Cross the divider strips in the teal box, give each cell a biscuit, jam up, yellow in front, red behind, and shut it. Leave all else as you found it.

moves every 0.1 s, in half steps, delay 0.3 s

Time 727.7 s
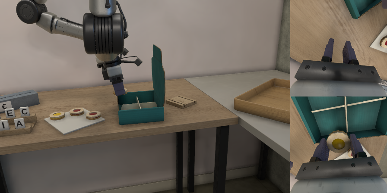C519 R474577489517599503516500401055e476513409 L460571526518597486439500420027e376494537

hold
hold
hold
R500516500
R500534500
R501550503500498500500
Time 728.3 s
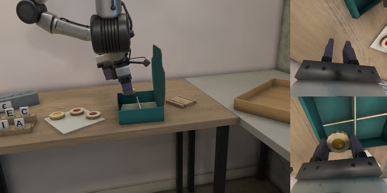C519 R480578494517599502514500401055e478513414 L460571526518597486439500420027e376494537

R501556503
R502552501
R503544499
R503532499
R502522501500500500509
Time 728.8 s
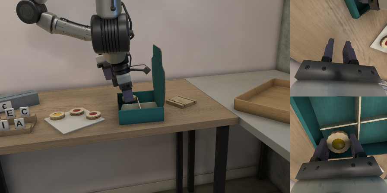C519 R480587494517599502515500401055e478513417 L460571526518597486439500420027e376494537

R499510502
hold
hold
hold
hold
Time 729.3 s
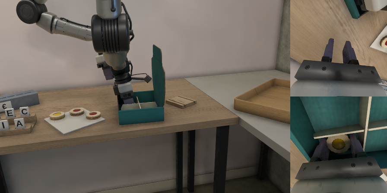C519 R480595494517599502515500401055e478513420 L460571526518597486439500420027e376494537

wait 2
R500480500e508500490
R500456500
R498432499
R489420496500500500503
R458432487
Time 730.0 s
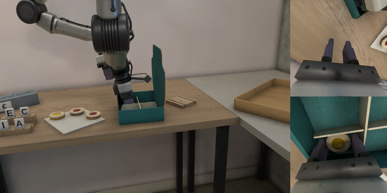C519 R480592494517599502515500401064e479513418 L460571526518597486439500420027e376494537

R424454474e461496466
R395474465e451494467
R388482463e443492470
R387486465500496500500e442490472
R387490465500492500500e445490475
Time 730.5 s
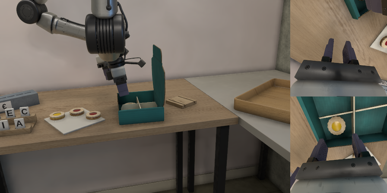C519 R470577491517599502515500401067e472513410 L460571526518597486439500420027e376494537

R390498463500484500500e453490478
R390506463500476500500e459490483
R387512465500466500500e466490489
R389518465500458500500e469492497
R391520466500456500500e470492501
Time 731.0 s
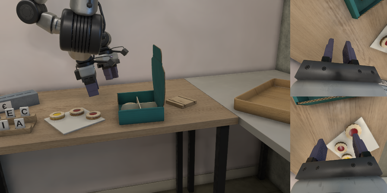C519 R441574481517598504522500403067e459510404 L460571526518597486439500420027e376494537

R395520467500456500500e470492506
R414516474499464502500e475494510
R440512482499476502500
R471508491500488500500
hold
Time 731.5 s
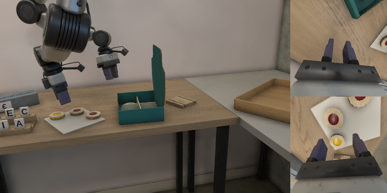C519 R416579473515598509553500415067e452508404 L460571526518597486439500420027e376494537

hold
hold
R504512501
R508524507
R511536511
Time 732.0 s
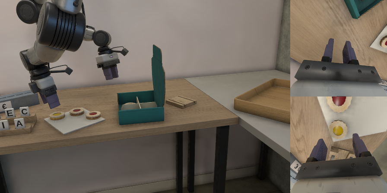C519 R408580471514598511562500422067e449508405 L460571526518597486439500420027e376494537

R513542511
R510542508
R505534504
R500528500
R498524499
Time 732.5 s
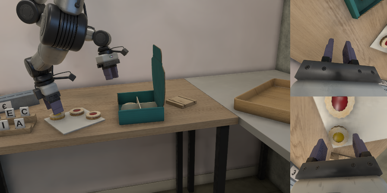C519 R410589473514598511562500421067e450508410 L460571526518597486439500420027e376494537

R500516500
hold
hold
R500498500500500500497
R500498500500500500496
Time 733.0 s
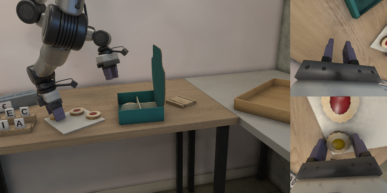C519 R410594473514598511562500422067e449508413 L460571526518597486439500420027e376494537

hold
R501500498500500500497
hold
R500500500500500500497
hold
R500500500500500500497
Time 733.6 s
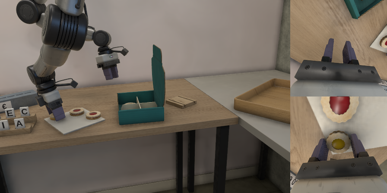C519 R411594473514598511562500422060e449508412 L460571526518597486439500420027e376494537

hold
hold
hold
R500482500e509502493
R500460500
R504436500
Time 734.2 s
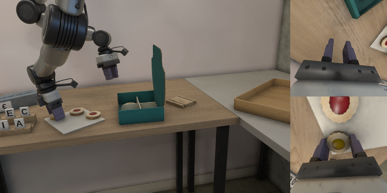C519 R411594473514598511562500422055e449508412 L460571526518597486439500420027e376494537

R515424499
R548434498
R582452498500500500500e556508459
R606470497e573510463
R613480495e575508466
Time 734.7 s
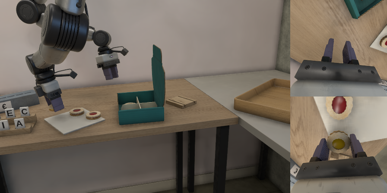C519 R412580473514598511562500422055e453509404 L459571526518597486439500420027e376494537

R613486495500504500500e570504466
R614490493500510500500e567502469
R615496494501518498500e558498475
R614502493501526498500e549496478
R611510494500534500500e541496481
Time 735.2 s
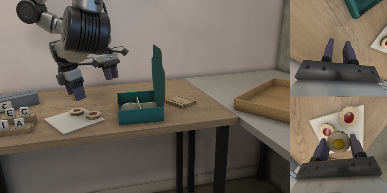C519 R436574472513599511561500421055e467510396 L460571526518597486439500420027e376494537

R611514494500540500500e535498487
R609518494500544500500e529496491
R603518493500542500500e525496495
R583514495500534500500e520498499
R559510496500524500500e513500500
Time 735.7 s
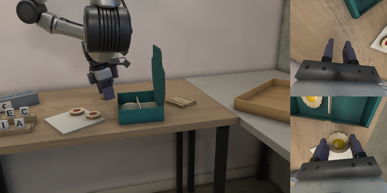C519 R468575470516599507537500407055e481509390 L460571526518597486439500420027e376494537

R529504498500512500500e506500500
Re502500501
hold
hold
hold
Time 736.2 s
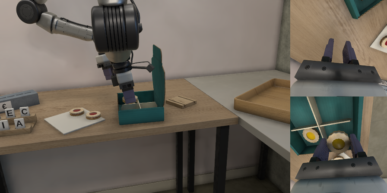C519 R484578469516599503515500401055e485509390 L460571526518597486439500420027e376494537

hold
R497500501
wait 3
R500516500500502500500
R500532500
R500550500
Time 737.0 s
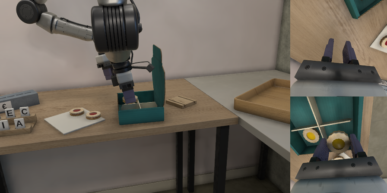C519 R483578469517599503515500401055e484509390 L460571526518597486439500420027e376494537

R503556499
R504554500e501506520
R504544500500502500500e504506518
R502532501
R501522498500500500509
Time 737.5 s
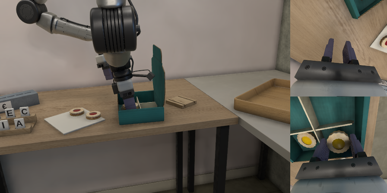C519 R483587469517599503514500401055e483510393 L460571526518597486439500420027e376494537

R500510500
hold
hold
R500500500
hold
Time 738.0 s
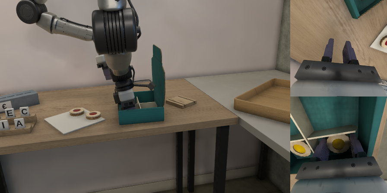C519 R484595469517599502514500401063e483511396 L460571526518597486439500420027e376494537

hold
R500484500
R500464500
R500440500
R496428500500500500503e505492474
R474430501e492494480
R448442502e475498486
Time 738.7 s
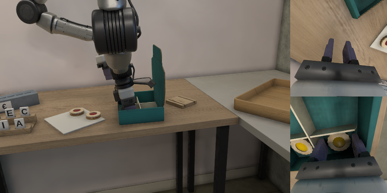C519 R484590469517599503514500401064e484510393 L460571526518597486439500420027e376494537

R418460502e455500496
R405474503e445500503
R397492502e441500510
R396506504e439500516
R401518504e442500519
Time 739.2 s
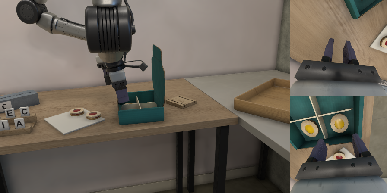C519 R472575469517599503514500401067e476509390 L460571526518597486439500420027e376494537

R407524504e447498523
R429524501e459498519
R451516501e471498515
R476508502500500500500e486500508
hold
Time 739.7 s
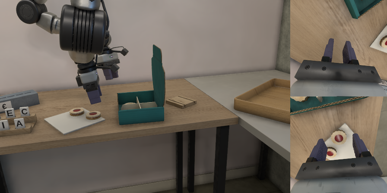C519 R447579470517599502514500401067e462509395 L460571526518597486439500420027e376494537

hold
hold
hold
hold
R503500499
hold
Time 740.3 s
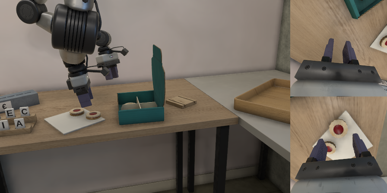C519 R443580470517599502514500401067e461509396 L460571526518597486439500420027e376494537

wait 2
R506512500
R510526502
R516538502
R516542502
R513540500
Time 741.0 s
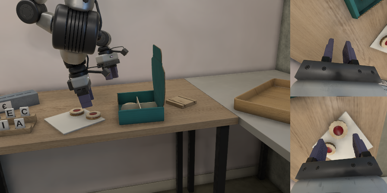C519 R444583470517598502514500401067e461509397 L460571526518597486439500420027e376494537

R506536500
R502530501
R500524500
R500514500
hold
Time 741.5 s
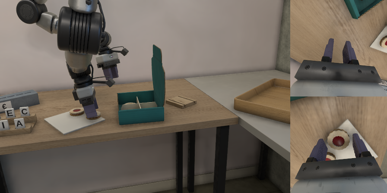C519 R446592471517598502514500401067e462510400 L460571526518597486439500420027e376494537

hold
R500500500500500500497
R500500500500500500496
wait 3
R500500500500500500497
hold
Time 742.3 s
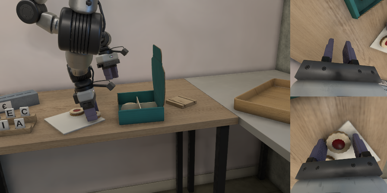C519 R446594471517598503514500401065e462510401 L460571526518597486439500420027e376494537

R500500500500500500497
hold
R500500500500500500497
hold
hold
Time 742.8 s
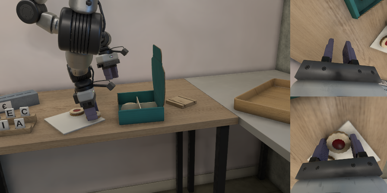C519 R447594471517598503514500401057e462510401 L460571526518597486439500420027e376494537

hold
R498482499e507500492
R500462500
R504438501
R513426505
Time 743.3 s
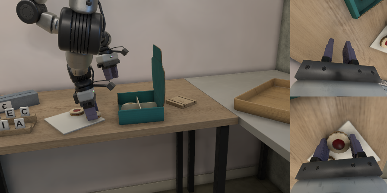C519 R446594471517598502514500401054e462510401 L460571526518597486439500420027e376494537

R536432518
R565448533e534506506
R588464544e547512522
R595476548e551512530
R595486548e549510535
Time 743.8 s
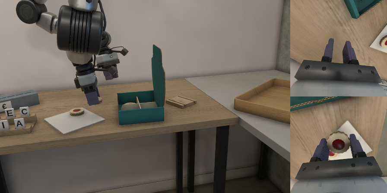C519 R451578473517599503514500401054e464510396 L459571525518597486439500420027e376494537

R595494548e552508538
R597504549e550508542
R597510549e552506545
R591516547e549504546
R587518543e547500545
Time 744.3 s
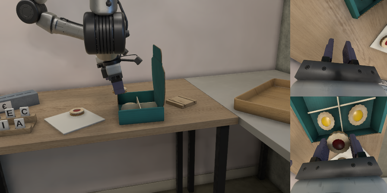C519 R477574486517598502514500401054e479512406 L460571526518597486439500420027e376494537

R570516535
R549510524
R523506513
hold
hold
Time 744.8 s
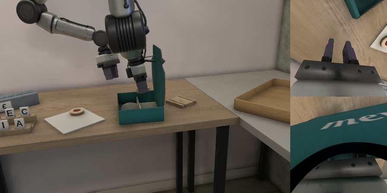C519 R496578496517599502514500401054e488513415 L460571526518597486439500420027e376494537

hold
hold
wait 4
R498516499
R498532499
R498548499
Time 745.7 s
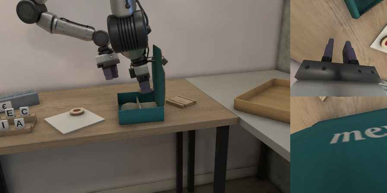C519 R498578497517598503514500401054e489513416 L460571526518597486439500420027e376494537

R500556500
R500554500
R500544500
R502532501
R502522501500500500510
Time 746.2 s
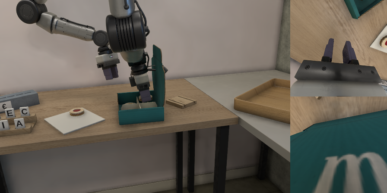C519 R497590497517599502514500401054e488513420 L460571526518597486439500420027e376494537

R500512500e507500505
hold
hold
hold
hold
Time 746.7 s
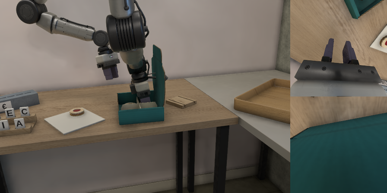C519 R497595497517598502514500401054e488513423 L460571526518597486439500420027e376494537

hold
hold
R500478500
R500456500
R498430499
R490420498500500500503
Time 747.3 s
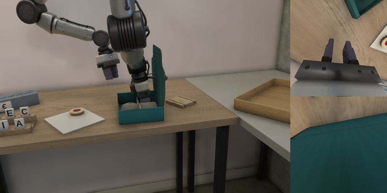C519 R497594497517598502514500401064e488513422 L460571526518597486439500420027e376494537

R457432490e483500470
R421456483e464502472
R393474477e448502474
R385482476e438500477
R385486476e435498480
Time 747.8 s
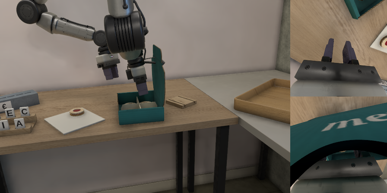C519 R490577495517598503514500401067e485513414 L460571526518597486439500420027e376494537

R385490476e436496483
R385498476e437494487
R385506476e438492490
R385514476e438490494
R388518475e439488499
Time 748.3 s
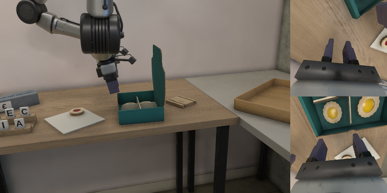C519 R461574489517598502514500401067e469512409 L460571526518597486439500420027e376494537

R388520475e440486501
R393520477e442488506
R413516482e454488509
R438512488e467492507
R470506493
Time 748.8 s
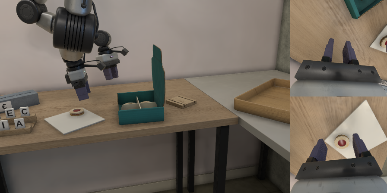C519 R432579482517598502514500401067e454509409 L460571526518597486439500420027e376494537

hold
hold
R500500500
R500502500
R506512502
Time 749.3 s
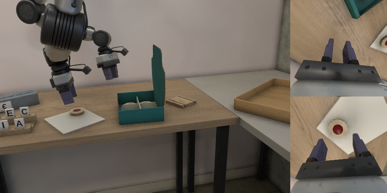C519 R424580480517598502514500401067e449508410 L460571526518597486439500420027e376494537

R512524502
R518536503
R520542503
R515540501
R506534500
R500528500
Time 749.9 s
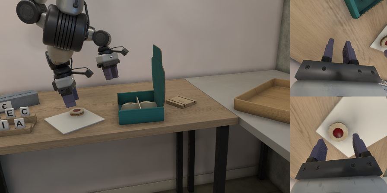C519 R426586481517598502514500401067e451509412 L460571526518597486439500420027e376494537

R502524501
R502514501
hold
hold
R500500500500500500497
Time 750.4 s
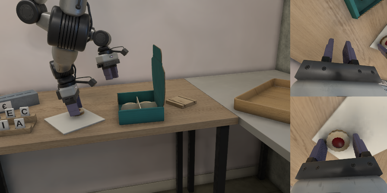C519 R428594481517598502514500401067e451509415 L460571526518597486439500420027e376494537

R500500500500500500496
hold
hold
hold
R500500500500500500497
hold
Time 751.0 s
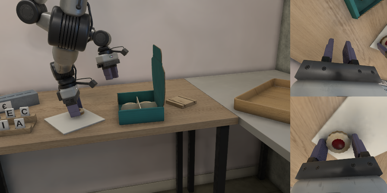C519 R428594481517598502514500401063e451509415 L460571526518597486439500420027e376494537

R500500500500500500497
hold
R500500500500500500497
hold
hold
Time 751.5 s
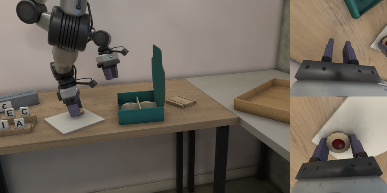C519 R428594481517598502514500401057e451509415 L460571526518597486439500420027e376494537

hold
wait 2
R500482500
R500474500
Re505500493
hold
